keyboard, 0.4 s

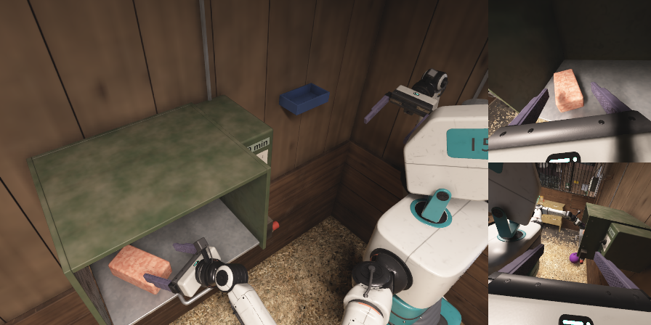R 448 571 833, -72 35 -60, -65 -4 76, 128. L -231 798 503, -77 45 45, 52 4 85, 108. Camera 917, 0 65 76, 100 0 0

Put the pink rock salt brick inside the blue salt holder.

L> a48 f46 w16 i3 q6 j2 z9
